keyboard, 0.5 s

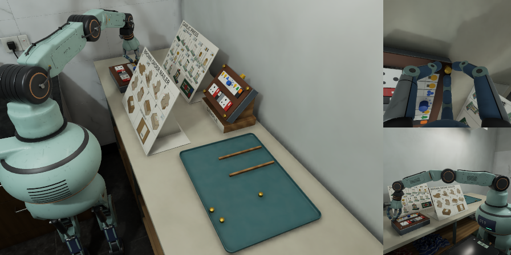R -330 728 1498, 6 97 23, 98 -11 19, 26, tips 0 -21 146, 17 10 147, -18 11 146. Base. Camera 792, 0 64 77, 100 0 0

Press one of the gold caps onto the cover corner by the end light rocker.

> d2 r20 s1 x4 thumb 0 3 -1 index -2 -1 0 middle 1 -1 1
